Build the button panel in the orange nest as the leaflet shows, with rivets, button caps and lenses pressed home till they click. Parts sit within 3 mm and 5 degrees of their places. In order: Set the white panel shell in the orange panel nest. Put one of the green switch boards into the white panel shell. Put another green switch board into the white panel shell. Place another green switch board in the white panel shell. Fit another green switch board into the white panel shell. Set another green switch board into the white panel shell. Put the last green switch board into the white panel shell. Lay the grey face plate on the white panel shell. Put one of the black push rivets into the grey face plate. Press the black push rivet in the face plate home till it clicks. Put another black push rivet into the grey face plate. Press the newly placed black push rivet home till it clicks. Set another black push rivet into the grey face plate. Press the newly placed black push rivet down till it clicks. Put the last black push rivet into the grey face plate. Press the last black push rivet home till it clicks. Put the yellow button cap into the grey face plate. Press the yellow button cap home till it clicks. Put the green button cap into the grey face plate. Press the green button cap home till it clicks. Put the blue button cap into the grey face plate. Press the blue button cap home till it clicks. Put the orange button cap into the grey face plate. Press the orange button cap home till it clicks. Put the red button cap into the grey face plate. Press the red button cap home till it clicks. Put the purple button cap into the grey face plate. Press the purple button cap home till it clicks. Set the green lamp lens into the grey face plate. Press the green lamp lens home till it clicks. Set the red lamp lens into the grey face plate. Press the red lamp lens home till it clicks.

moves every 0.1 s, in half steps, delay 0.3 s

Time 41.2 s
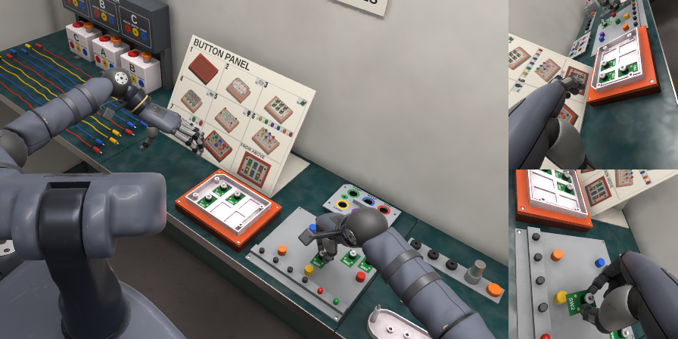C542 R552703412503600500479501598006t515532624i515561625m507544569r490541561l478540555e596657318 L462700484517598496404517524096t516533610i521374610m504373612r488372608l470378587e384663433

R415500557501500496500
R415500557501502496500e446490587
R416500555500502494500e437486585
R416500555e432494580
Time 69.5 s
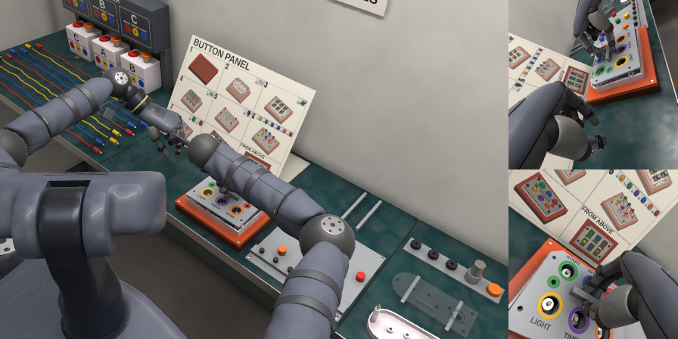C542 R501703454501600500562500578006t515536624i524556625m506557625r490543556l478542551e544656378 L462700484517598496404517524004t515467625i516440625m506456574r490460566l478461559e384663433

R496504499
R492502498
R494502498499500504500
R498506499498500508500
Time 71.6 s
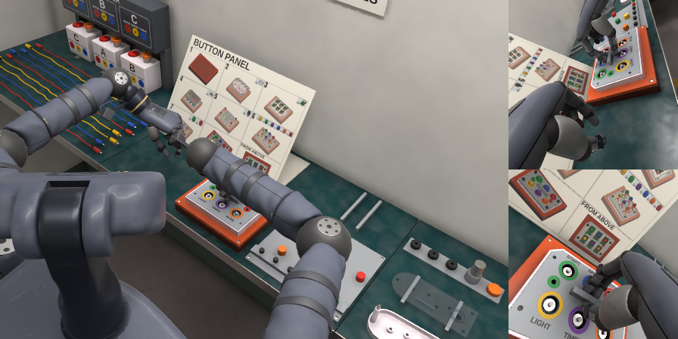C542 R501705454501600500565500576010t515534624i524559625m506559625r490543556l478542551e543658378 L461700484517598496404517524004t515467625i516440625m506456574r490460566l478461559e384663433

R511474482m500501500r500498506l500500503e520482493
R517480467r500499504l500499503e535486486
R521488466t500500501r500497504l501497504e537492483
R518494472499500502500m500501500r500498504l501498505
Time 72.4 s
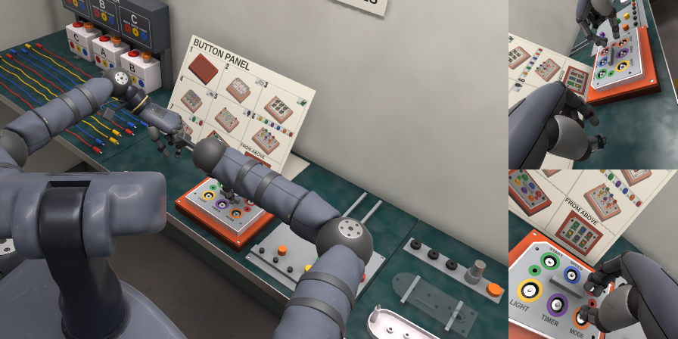C542 R506699447500600500565500576018t515530625i524564625m506564625r490539563l479539557e551655375 L462700484517598496404517524004t515467625i516440625m506456574r490460566l478461559e384663433

Rr500501501
Rt500495501i499506502m500496498
Rt500483502i498520503m499485486
Rt500469501i495532501m499480468
Rt500465498i495533497m500487460
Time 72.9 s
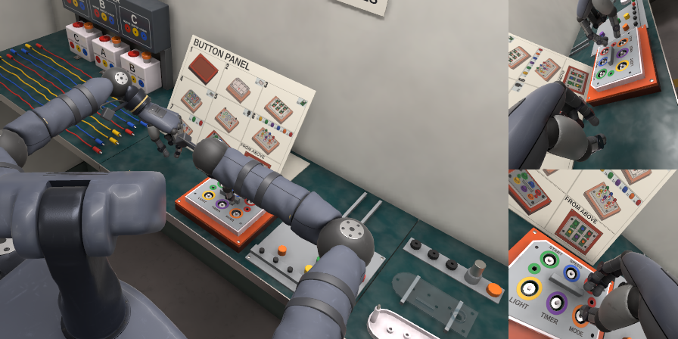C542 R506699447500600500565500576019t515530625i524564625m506564625r490539566l478539560e551655375 L462700484517598496404517524004t515467625i516440625m506456574r490460566l478461559e384663433

Rt500474496i494522495m501497469
Ri495510497m501500483
Rm500499492
Rm500499496
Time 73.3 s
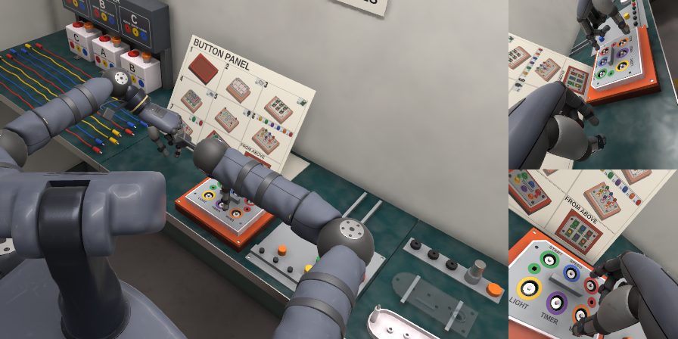C542 R506699447500600500565500576046t515507627i521591628m505545600r490540566l478539560e551655375 L462700484517598496404517524004t515467625i516440625m506456574r490460566l478461559e384663433

R501498498500498500500t501503501i500492502
R507496487500494500500t500512502i500483502
R515494475500488500500t500515501i500484501
R526494455500486500500t500512500i500489500
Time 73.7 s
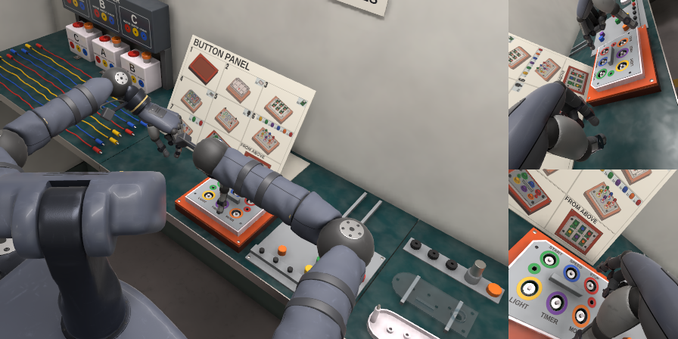C542 R506699447500600500565500576072t515488623i515605624m506544575r490540566l478539560e551655375 L462700484517598496404517524004t515467625i516440625m506456574r490460566l478461559e384663433

R535496437500484500500t500509500i500490500
R543500422500484500500t500512500i500488500
R548506417500486500500t500512500i500489500e576502439
R545520423498486499500t500510500i500488500e570506436
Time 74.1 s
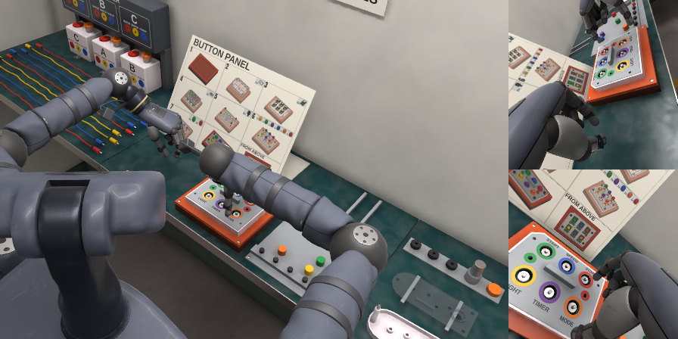C542 R509698441500600500559500581048t515503625i515588625m506544574r490540566l478539560e558655371 L461700484517598496404517524004t515467625i516440625m506456574r490460566l478461559e384663433

R535534435498484501500t500509500i500487500e557518440
R523542460498484501500t500509500i500494500e536524458
R510538484500486500500t500510500i500495500e516520477
R503522497500492500500t500502499i500495499
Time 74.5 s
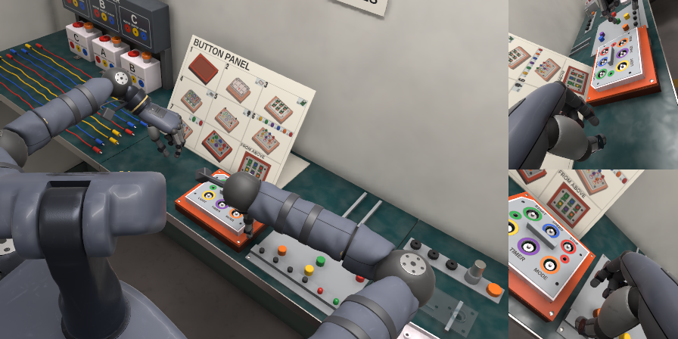C542 R519700424501600501549499587028t515515625i515574626m506544574r490540566l478539560e575656358 L462700484517598496404517524004t515467625i516440625m506456574r490460566l478461559e385663433

Rt501509497i502486496m500500498r500500499l501500499
Rt500502499i500497499m500500501r500500501l501500500
Rt501511498i501492498m500500499r500500499l500500499
R500500500t501518495i502487495m500500497r500500497l500500497
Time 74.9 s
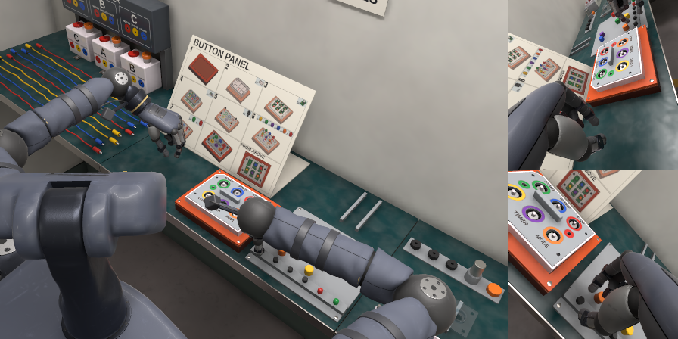C542 R522708418500600500540500592014t515525625i515565626m506544574r490540566l478539560e580660351 L462700484517598496404517524004t515467625i516440625m506456574r490460566l478461559e384663433

R499512502t500498501i499506501m500500501r500500501l500500501
R499524504t499495502i499506502m500500501r500500501l500500501
R499524504t499494502i499505502m500500499r500501499l500500499
R499520502t500501502i500501502m500500501r500500501l500500501
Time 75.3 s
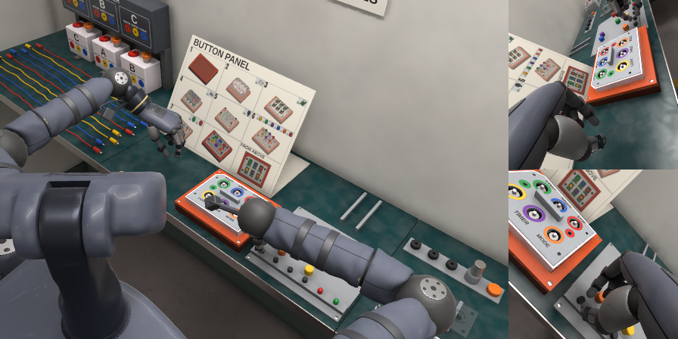C542 R522708418500600500540500592000t516536622i517552622m506544572r490540564l479539558e580660351 L462700484517598496404517524004t515467625i516440625m506456574r490460566l478461559e384663433

R500512500t500503501i500500501
R501506498t500504501i500499501
Rt500505499i500496499m500500499r500500499l500500499
Rm500500497r500500497l501500497
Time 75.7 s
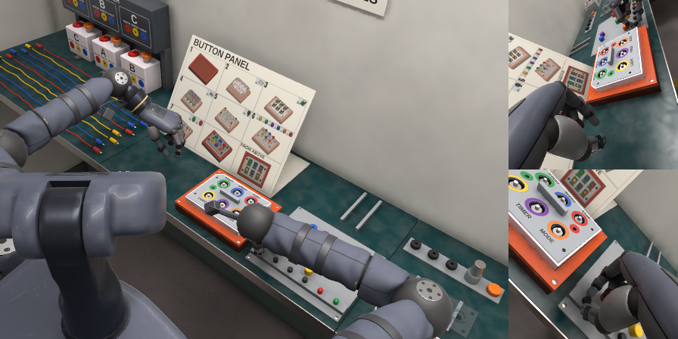C542 R522713419500600500540500592004t515532624i516558625m506544573r490540564l479539558e580663351 L462700484517598496404517524004t515467625i516440625m506456574r490460566l478461559e384663433

Rt501505498i501494498
Ri501495499m500500497r500500497l501500498
R500502500m500500497r500501498l500501498
Rt500505499m500500497
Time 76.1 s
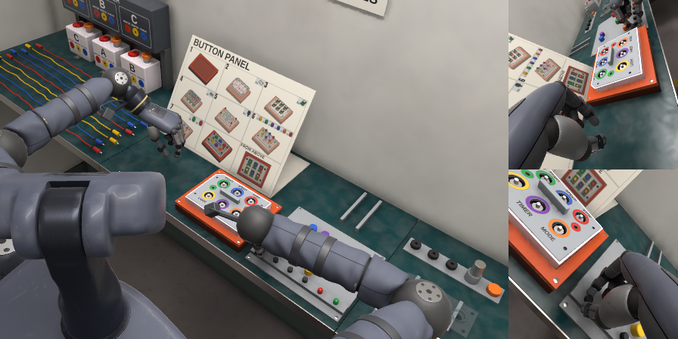C542 R521713419500600500540500592001t515535625i516558625m506544573r490540565l479539559e580663351 L461700484517598496404517524004t515467625i516440625m506456574r490460566l478461559e384663433

R500500500
R500492500
R500480500
R498464499500494500500
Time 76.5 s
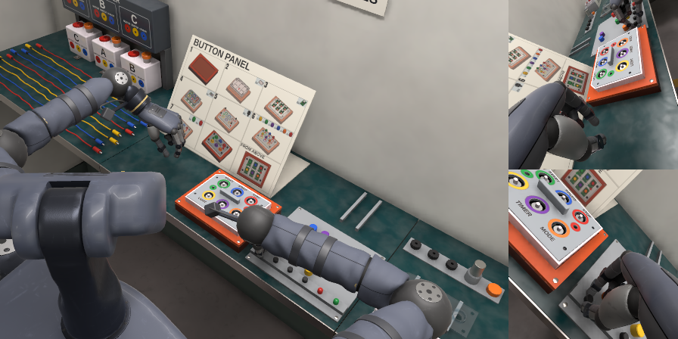C542 R522713419500600500540500592001t515535624i516558626m506544570r490540562l479540556e580663351 L462700484517598496404517524004t515467625i516440625m506456574r490460566l478461559e384663433

R495452503500488500500
R485448517500478500500e501466502
R474450530500468500500r499501499l500500499
R462468542500464500500
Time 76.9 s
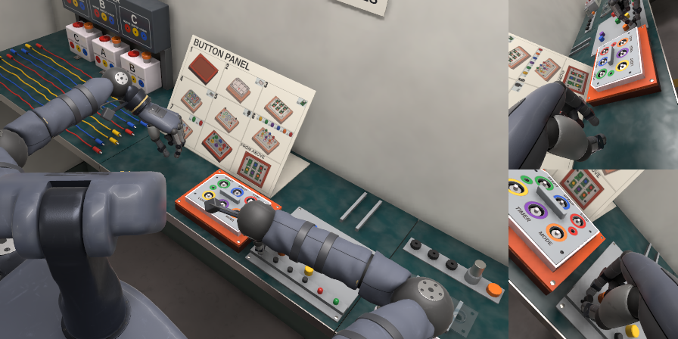C542 R521709419500600500538500592001t515535624i516558626m506544569r490541562l479540556e580661351 L462700484517598496404517524004t515467625i516440625m506456574r490460566l478461559e384663433

R456488549500464500500
R462500544500464500500
R471506534502464501500
R482508522502464501500
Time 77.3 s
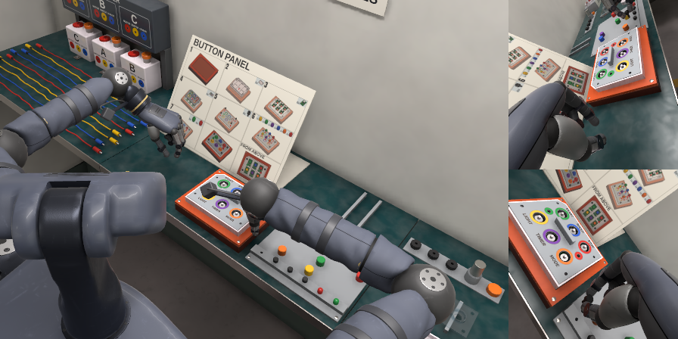C542 R516699425500600500518500598001t515535624i516558626m506544569r490541561l478540555e578656354 L462700484517598496404517524004t515467625i516440625m506456574r490460566l478461559e384663433

R489510512500466500500
R495508505499478502500
hold
R502500501502500501500
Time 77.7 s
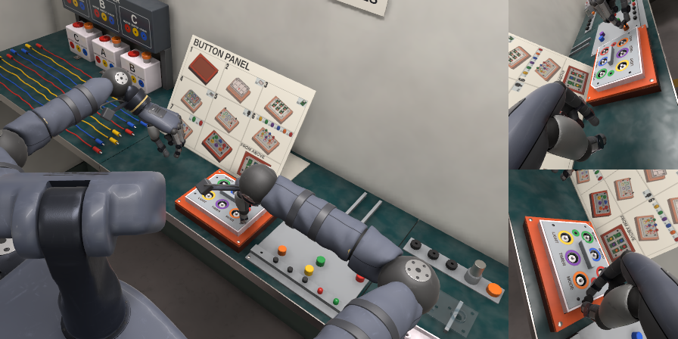C542 R510700433500600500493500600001t515535624i516558626m506544569r490542561l478540555e575657358 L461700484517598496404517524004t515467625i516440625m506456574r490460566l478461559e384663433

hold
R501500498
hold
R500504500504500499500e503498497
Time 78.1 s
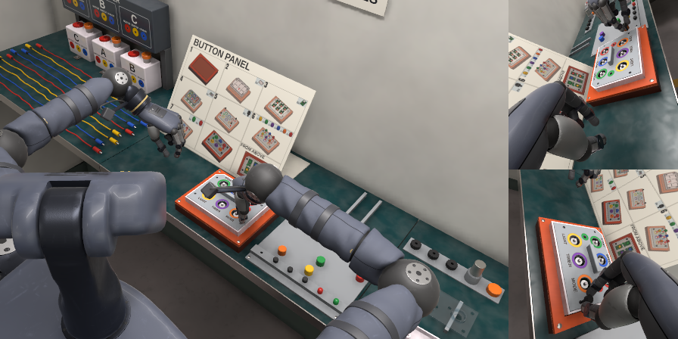C542 R509701434500600500480500598001t515535624i516558626m506544569r490542561l478540555e575659357 L462700484517598496404517524004t515467625i516440625m506456574r490460566l478461559e384663433

R500510500509500498500e503500497
R501512498
R501510498
R500510500
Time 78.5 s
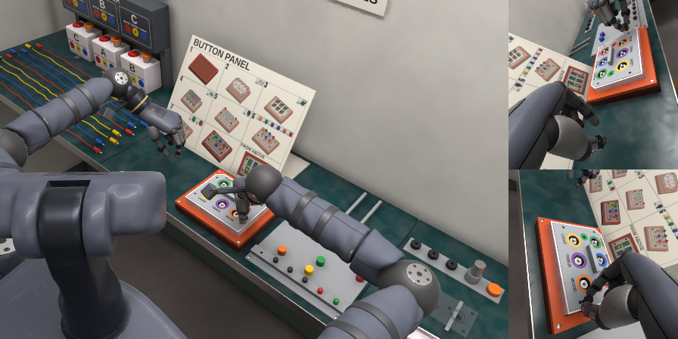C542 R509701434500600501480499598001t515535624i516558626m506544569r490542561l478540555e575658357 L462700484517598496404517524004t515467625i516440625m506456574r490460566l478461559e384663433

R500512500t501503499i500496499
R500508500t500501500i500499500
R500504500t500499500i500501500
Rt500498500i500502500
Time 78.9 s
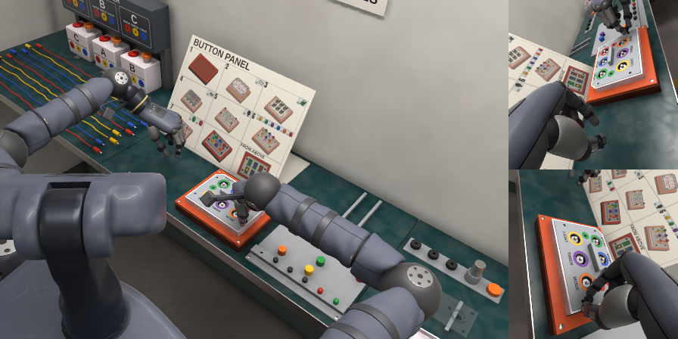C542 R509704434501600504480496598001t515535624i516558626m506544569r490542561l478540555e576660356 L462700484517598496404517524004t515467625i516440625m506456574r490460566l478461559e384663433

Rt500497500i500503500
R501500498t500496500i500505500
Ri499504500m500500502r500500502l500500502
Rm500499503r500499503l501499503
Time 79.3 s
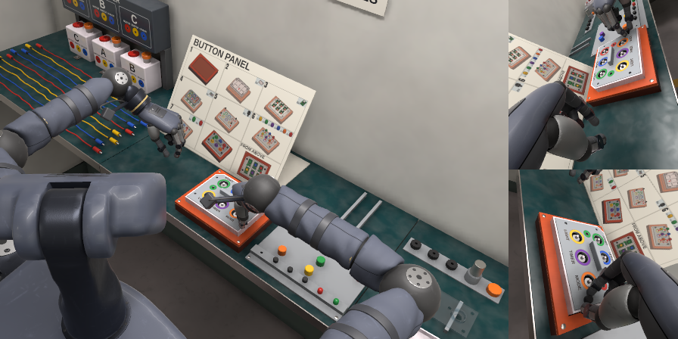C542 R509705434501600504480496598003t515533625i516559626m506544569r490542561l478540555e576660356 L462700484517598496404517524004t515467625i516440625m506456574r490460566l478461559e384663433

R500498500m500499504r500498503 L502498499500498500500t500494500i500502501
R500488500m500500502r500499503l501499502 L511494488501496502500i500503501
R503476497500502500500m500500502l500500502 L523490475501494504500t500494500i501505500
R520472478500514500500m500501502 L540490457500492506500t500494500i501507500
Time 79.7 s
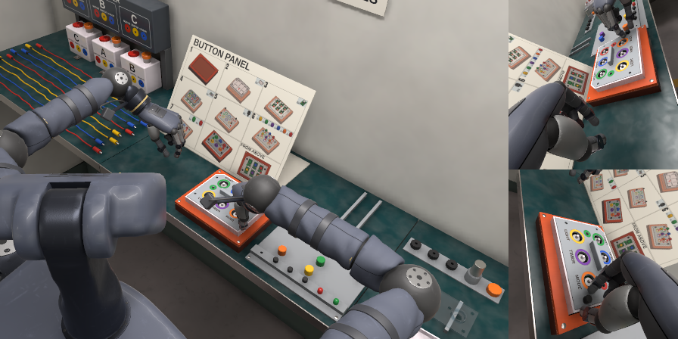C542 R509705434501600504480496598009t515530625i515564626m506544570r490541563l478540557e576660356 L462700484517598496404517524004t515467625i516440625m506456574r490460566l478461559e384663433

R541476461499528502500r500500501 L554494444500490506500t500495500i501506500
R560484445498534501500 L562496435500492506500t500497499e498488499
R570494436498534501500 L567498431501492504500t500493498i501506498m500500499r500500498l501500499
R573498432498534499500 L568498429501492504500i501506498m500500497r500500497l501500497
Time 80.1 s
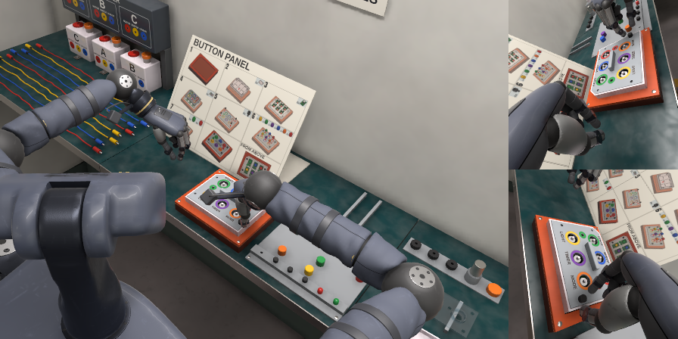C542 R510701432501600504485496599009t515529625i515564626m506543573r490540565l479539559e577658355 L467699479514599497403514519000t515461625i516444626m506457574r490460566l478461559e383662432

R573500432498534499500e537494435 L568500427500492506500r500500497
R571502432498534501500e537492429 L568500429501492504500m500500497r500500497l500500498
R571508432498534501500 L568500429501490504500m500500497r500499498l500499498
R563520440496532501500 L568500427498490506500
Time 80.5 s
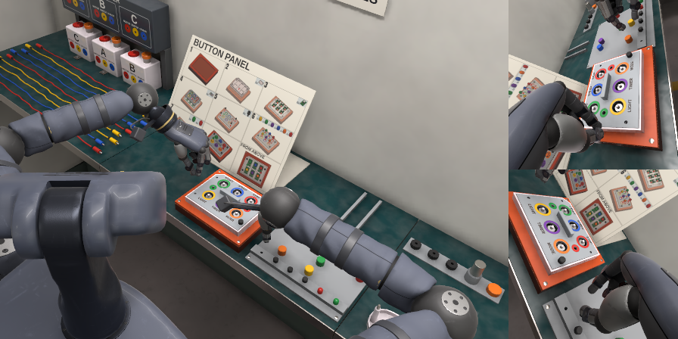C542 R525699418501600503511497599010t515529625i515564626m506544574r490540566l478539559e586657343 L481698464510600498401510513000t515458625i517447626m506457573r490460564l479461558e384660433

R552530451496532501500 L568500429498492506500t501495498r500499499
R534534472498534499500 L562504437501492504500i501505498e554484516
R516532488498532499500 L553506446501492504500
R503520497498518499500 L539512461501492504500t500496498
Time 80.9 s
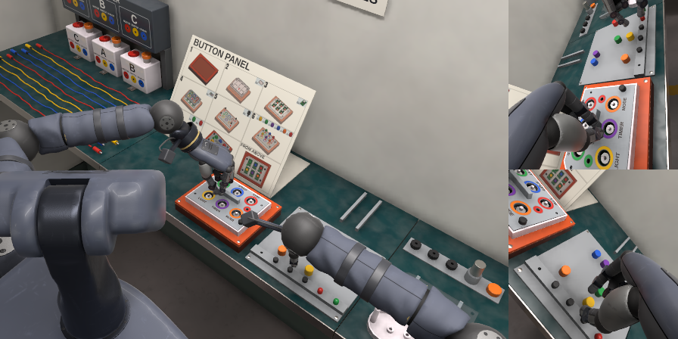C542 R540701404500600501536499593010t515529625i515564626m506544574r490540566l478539559e593658327 L496698448505600499400505506000t515457625i517447626m506456569r490459561l479460555e392658436

L525516475501492504500
L512510487499494502500
R498500499500500500500 Li500504499
Re499492502 L498500499500500500500
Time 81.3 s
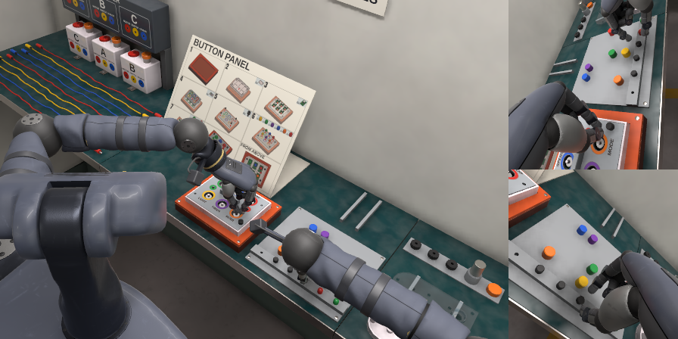C542 R545708400500600500555500584010t515529625i515564626m506544574r490540566l478539559e593661326 L508700436501600500400501500000t515457624i517446626m506456569r490459561l479460555e403656439

hold
R500498500
hold
L496506499
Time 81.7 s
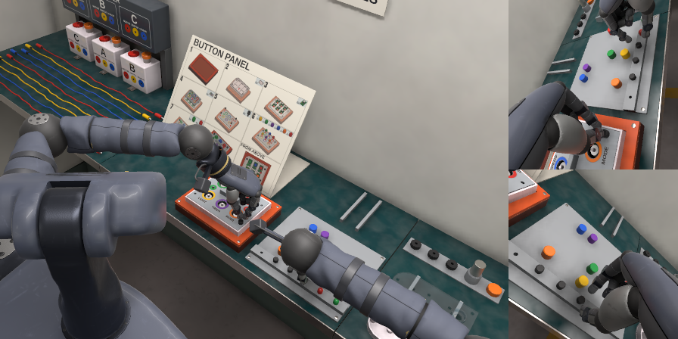C542 R545708399500600500555500583010t515529625i515564626m506544574r490540566l478539559e593661326 L509701434500600500400500498000t515458624i517446626m506457569r490459561l479460555e405656439

R500500500500502500500 L494512498t500497499
R499500502500514500500 L494518498
R499502502500526500500 L498522499
R499504502500530500500 L498528499
